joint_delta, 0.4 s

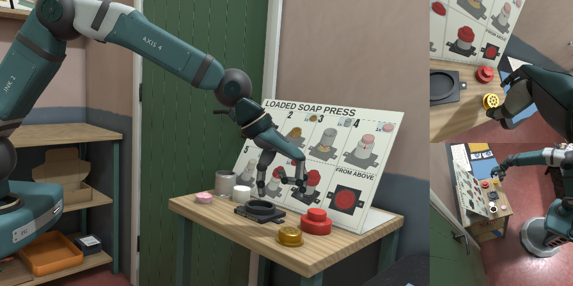R joints -1 24 93 27 0, 678 23 97, -1 0 -100, 100 1 -1, 41, tips 15 9 125, 15 85 125, 6 44 74. Torso joints 471. Camera 583 -729 324, -6 98 -17, 100 7 5

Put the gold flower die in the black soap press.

R523533468496499501t500500500i501500500m500500499
